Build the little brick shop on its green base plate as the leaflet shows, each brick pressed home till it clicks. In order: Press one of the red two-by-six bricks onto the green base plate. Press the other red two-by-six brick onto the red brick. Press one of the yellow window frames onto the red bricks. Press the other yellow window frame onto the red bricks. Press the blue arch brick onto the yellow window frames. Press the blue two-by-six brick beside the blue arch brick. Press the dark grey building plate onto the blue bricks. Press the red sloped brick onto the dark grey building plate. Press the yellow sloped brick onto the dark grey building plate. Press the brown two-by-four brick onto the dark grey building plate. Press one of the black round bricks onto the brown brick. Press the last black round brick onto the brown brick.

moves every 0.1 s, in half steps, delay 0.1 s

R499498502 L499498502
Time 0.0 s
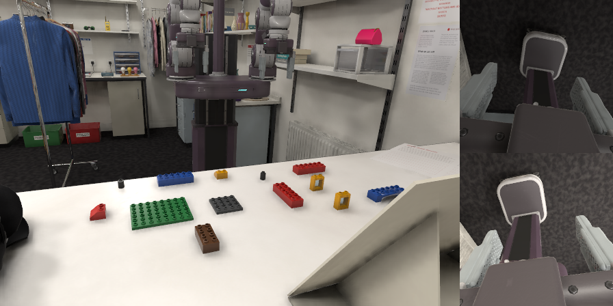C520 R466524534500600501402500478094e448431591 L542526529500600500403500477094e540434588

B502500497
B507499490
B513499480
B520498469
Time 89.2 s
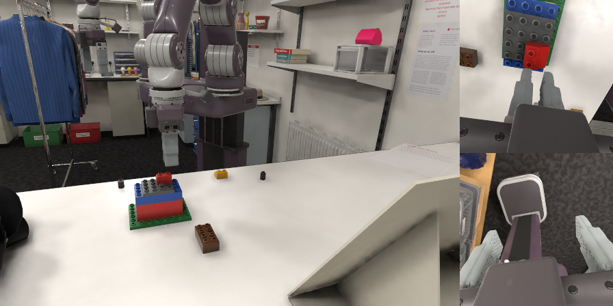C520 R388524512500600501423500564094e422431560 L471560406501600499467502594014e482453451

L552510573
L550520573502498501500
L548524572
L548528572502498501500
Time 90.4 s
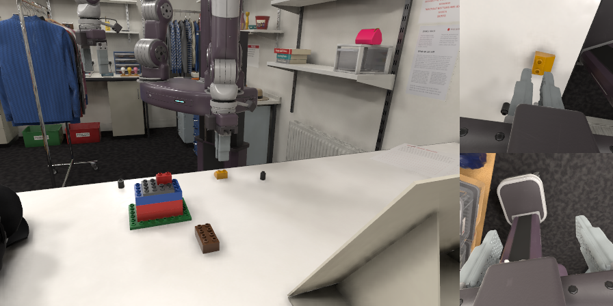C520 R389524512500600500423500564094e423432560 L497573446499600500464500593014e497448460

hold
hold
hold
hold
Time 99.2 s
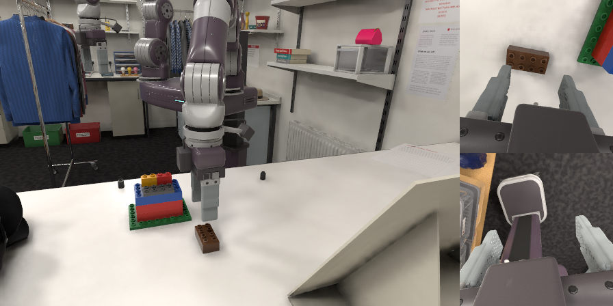C520 R389524511500600500423500564094e423432561 L491572374500600501465499594062e493475430

L508504497
hold
hold
hold
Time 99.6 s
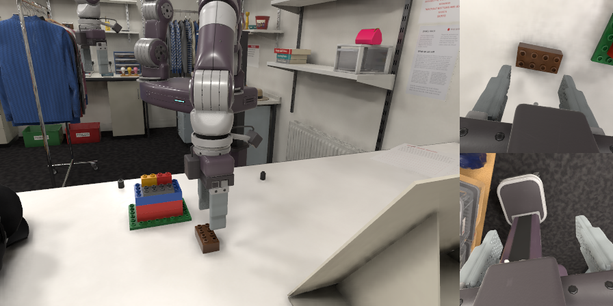C520 R389524512500600500423500564094e423432561 L494574372500600500465500594062e495477429

L491518501500502500500
L485538500
L488536502500502500500
L495522502
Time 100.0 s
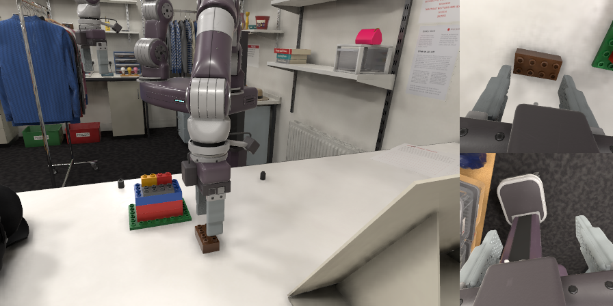C520 R389524512500600501423500564094e423432561 L492578372500600500465500594062e494481428

L499510502
L501506503
L501502503
L501500503500500500497
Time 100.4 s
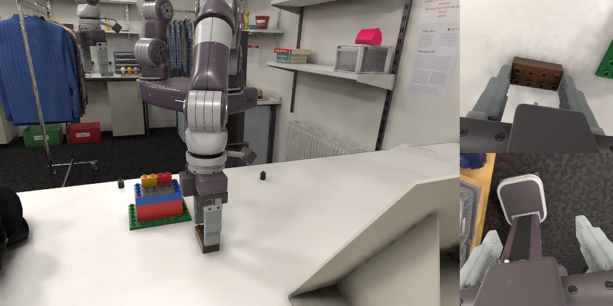C520 R389524512500600500423500564094e423432561 L491582372500600500466500594062e494483427

L499500502
hold
hold
L500498504498500499487
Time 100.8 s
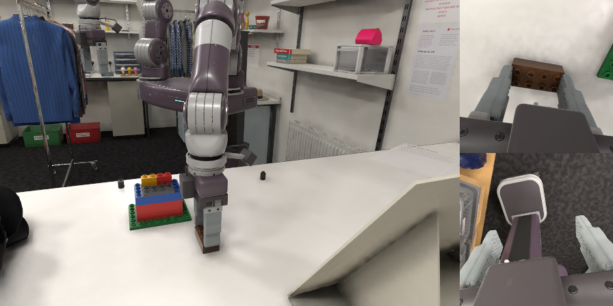C520 R389524511500600501423500564094e423432561 L491583371500600500466500594059e494484427

hold
hold
hold
L498480504
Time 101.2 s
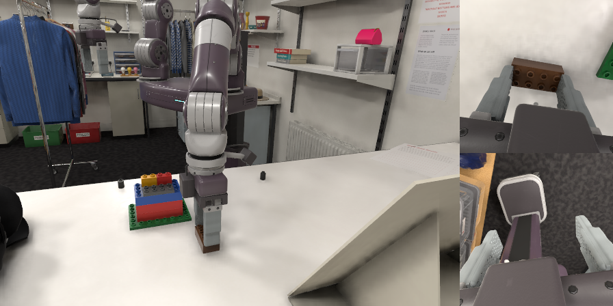C520 R389524512500600501423500564094e423432561 L491583372500600500466500594057e493483427

L496460505500498500500
L494452508500486500500
L490454513500472500500
L483456515500462500500
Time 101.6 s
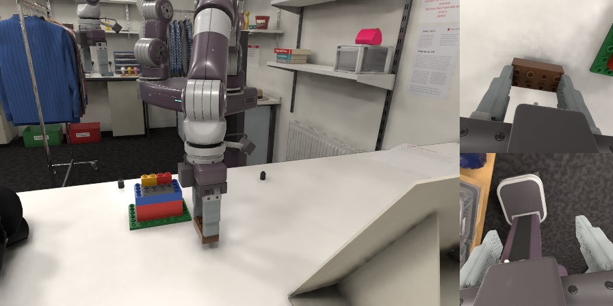C520 R389524511500600501423500564094e423432561 L491576372500600500462500592057e493479429

L477462519502454501500
L473468523502448501500
L471472527500446500500
L471472527499446502500
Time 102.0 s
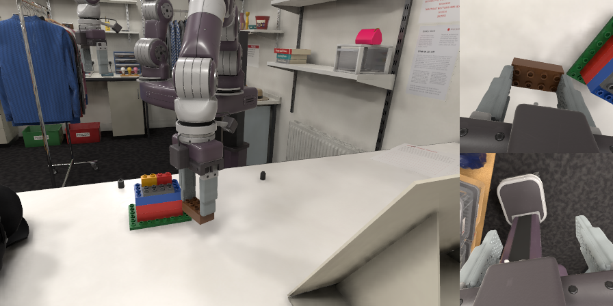C520 R389524511500600501423500564094e423432561 L486569376500600500434500575057e491472432

L471472527499444502500
L470472526502444501500
L470474526502446501500
L470476526500446500500
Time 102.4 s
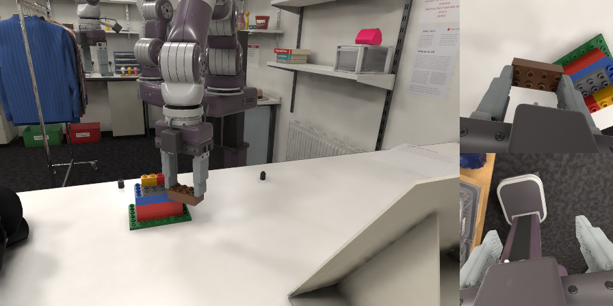C520 R389524512500600501423500564094e423432561 L480563381500600500409500541057e487465437

L467476527500444500500
L468478530502444501500
L467484532501446503500
L465488531499452502500
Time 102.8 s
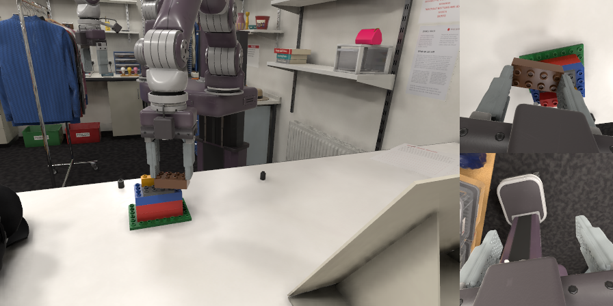C520 R388524512500600501423500564094e423432561 L473559386500600500400500501057e484460441

L466490529500458500500
L473494523500470500500
L482496516500482500500
L492496510500492500500
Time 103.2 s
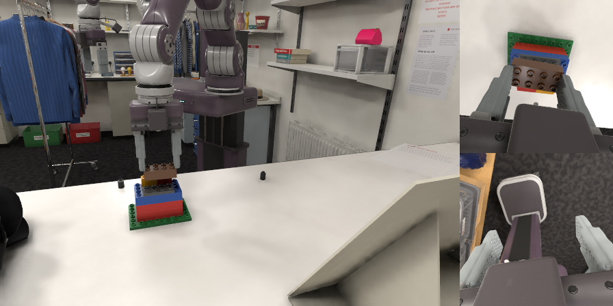C520 R388524512500600501423500564094e423432561 L466557391500600500404500470057e480458444

L498498506
hold
L501498503
L501500503
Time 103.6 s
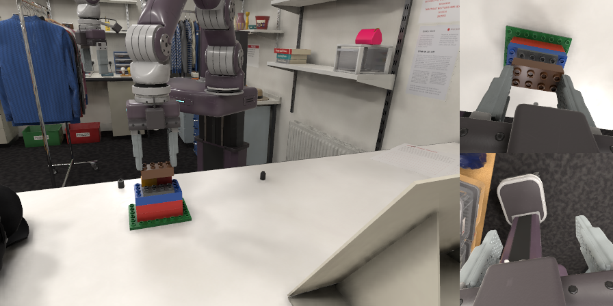C520 R388524512500600501423500564094e423432561 L464557392500600500406500467057e480457445

L499514502
L499530502501500503500
L501528503
L501516503
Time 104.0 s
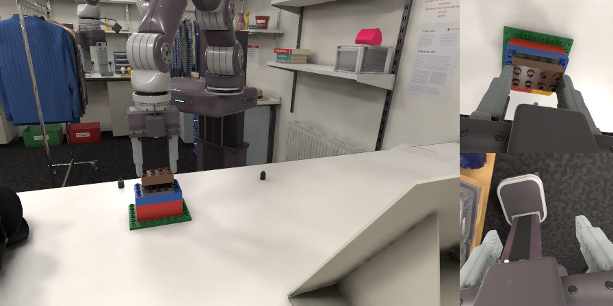C520 R388524512500600500423500564094e423432561 L464562392500600501406500467057e479459443

L500508504498500499500
L500504506
L498504504
L499504502
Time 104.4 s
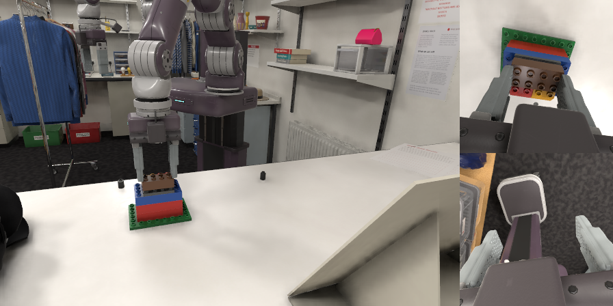C520 R389524512500600500423500564094e423432561 L464564393500600500406500467057e479460443

L501504503
L501504503
hold
hold
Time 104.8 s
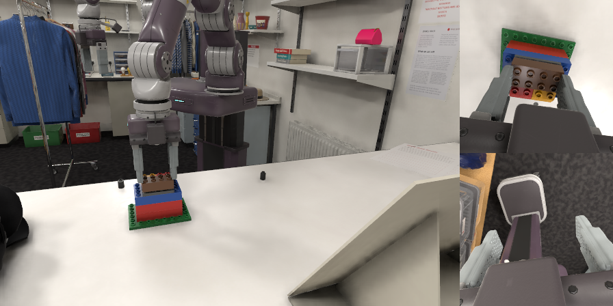C520 R388524512500600500423500564094e423432561 L464564393500600500406500467057e479461442

hold
L501508503
L501514503501500498500
L501520503
L501526503
L501526503502500501500
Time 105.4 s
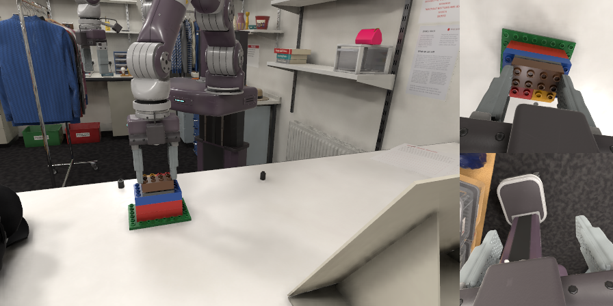C520 R389524512500600500423500564094e423432560 L464564393501600499406500467057e479461442

L501522503503500503500
L501522503501500503500
hold
hold
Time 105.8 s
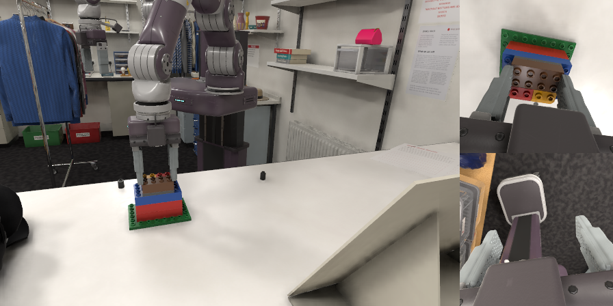C520 R389524512500600500423500564094e422432560 L464565392500600499406500467057e479462442

L501510503
L501498503502500501514
L501496503
hold
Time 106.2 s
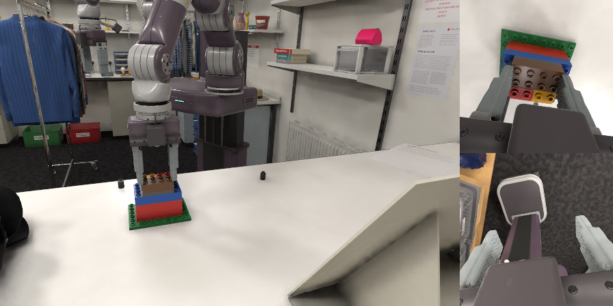C520 R388524512500600500423500564094e423432561 L464565392500600500406500467068e479462442

hold
L502494505
L507478509
L515466515
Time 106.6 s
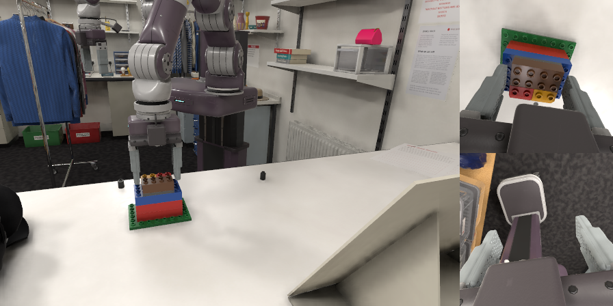C520 R389524512500600500423500564094e423432561 L464565393500600500406500467071e479461442

L536468532
L557482550500500500460
L570496561500500500460
L573506565501500498462
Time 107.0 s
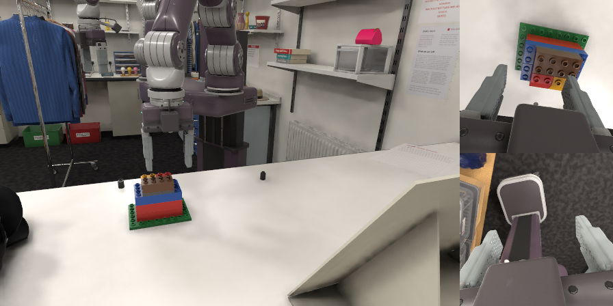C520 R388524512500600501423500564094e423432561 L471559399499600500406499467067e484454448

L573510563
L573512563
L573514565
L575516566
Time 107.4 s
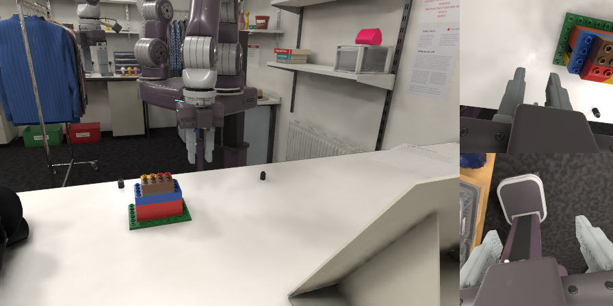C520 R389524512500600501423500564094e423432560 L487561412499600499406499467029e491449454

L575516566
L575518566
L573520563e542498509
L573520563e545500506
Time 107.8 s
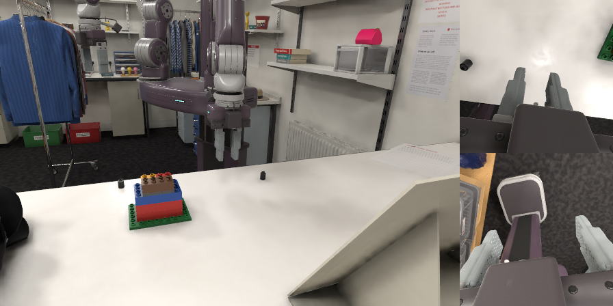C520 R389524512500600501423500564094e423432560 L502565426499600499406499467029e500447459

L573522563e549504507
L570524561e551512508
L562522554e546512508
L551518545e541512506
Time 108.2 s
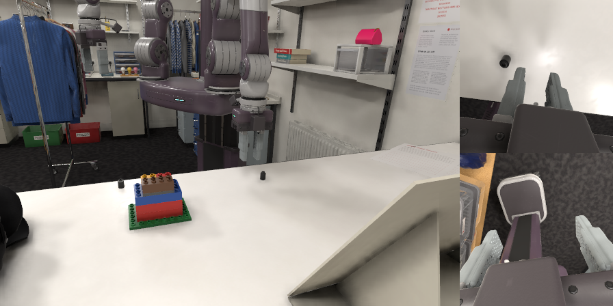C520 R389524512500600501423500564094e422431560 L517570439499600500406499467029e511447461

L534512532e529510503
L520508519
L509504510
hold
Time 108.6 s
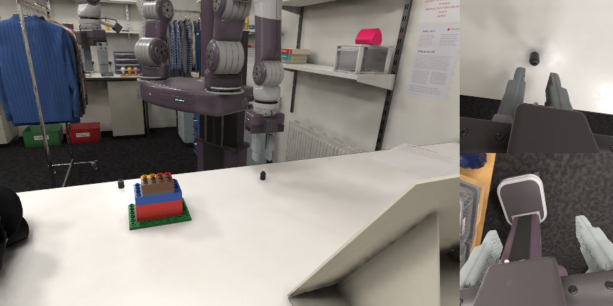C520 R389524512500600500423500564094e422431560 L525574447499600500406499467029e517449462

hold
L500498500
hold
hold
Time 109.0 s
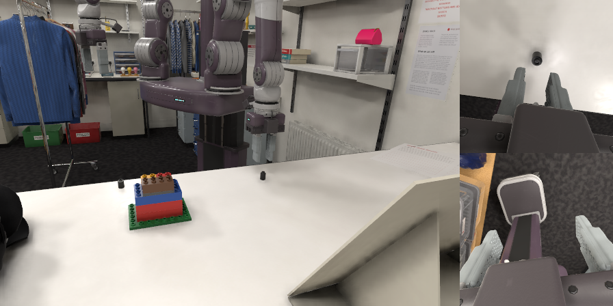C520 R389524512500600500423500564094e422431560 L525574447500600500406500467029e517449462

hold
L498500499
hold
hold
hold
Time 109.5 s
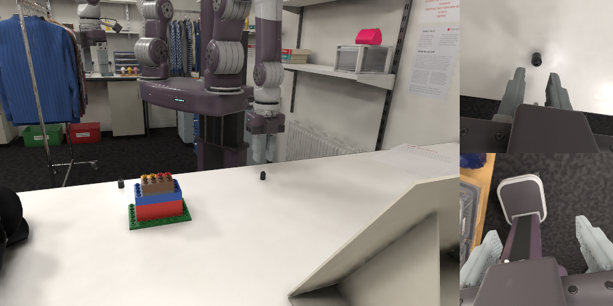C520 R389524512500600500423500564094e422431560 L525574447500600500406500467029e517449462

Re504514506 L502518496e502520494
L503540493
L502546494
L501540498
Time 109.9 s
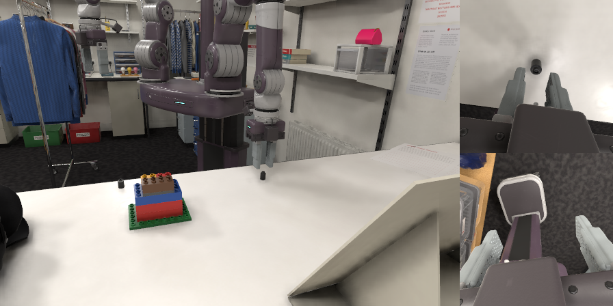C520 R389524512500600500423500564094e423433561 L526580445500600500406500467029e519453460

L499532502
L499518502
hold
hold
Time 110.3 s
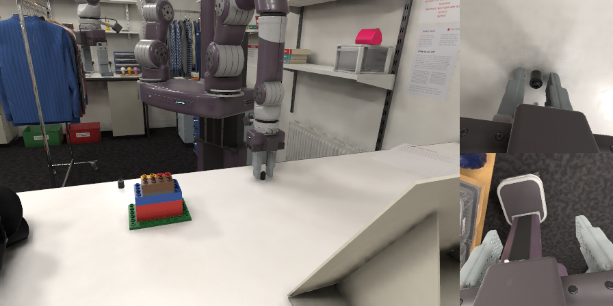C520 R389524512500600500423500564094e423433561 L526586445500600500406500467029e521459455

hold
L499500502500500500478
hold
hold
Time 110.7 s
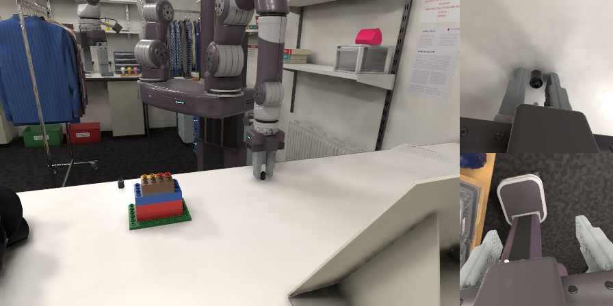C520 R389524512500600500423500564094e423433561 L526586445500600500406500467015e521460455

hold
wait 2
L490480494
L480462485
L466452473
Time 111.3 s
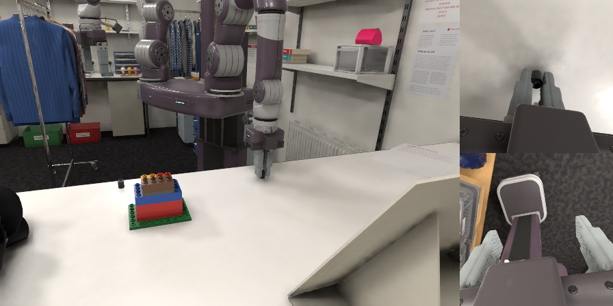C520 R389524512500600501423500564094e423433561 L525583444500600500406500467015e520458455

L452450459
L442452448
L437456443
L435462443
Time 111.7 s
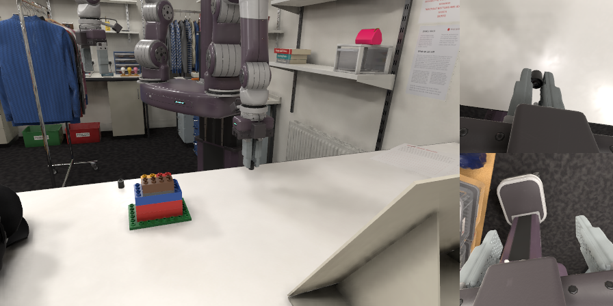C520 R389524512500600500423500564094e423433561 L515573435501600500406501467015e510451458

L433464442
L433466442
L431470441
L431472441
